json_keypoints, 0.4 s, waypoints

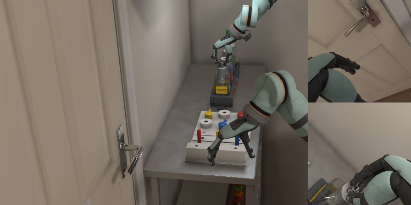R 415 -394 161, 0 0 -100, 97 -25 0, 10, tips 13 27 104, 20 50 106, 5 49 105. L 490 291 191, 0 1 -100, -100 -9 0, 81, tips 13 10 103, 18 -89 104, 3 -89 105. Base. Camera 649 1265 828, 2 -90 -44, -100 2 -7
{"right": {"points": [415.2, -394.3, 281.3, 400.9, -390.3, 161.3, 429.6, -397.8, 161.3], "thumb": [12.6, 27.2, 104.4], "index": [19.9, 49.8, 105.8], "middle": [5.3, 49.2, 105.2]}, "left": {"points": [490.7, 290.7, 310.8, 440.1, 287.1, 191.0, 540.4, 295.8, 190.7], "thumb": [12.8, 10.3, 103.3], "index": [17.8, -89.0, 104.3], "middle": [3.4, -89.5, 105.3]}, "base": [0.0, 0.0, 0.000]}

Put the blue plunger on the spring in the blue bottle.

{"right": {"points": [415.6, -394.4, 281.2, 396.6, -389.3, 161.3, 434.6, -399.3, 161.2], "thumb": [12.6, 23.3, 104.4], "index": [19.9, 55.6, 105.8], "middle": [5.3, 55.2, 105.2]}, "left": {"points": [490.8, 290.7, 310.7, 440.2, 287.1, 190.9, 540.4, 295.8, 190.6]}}
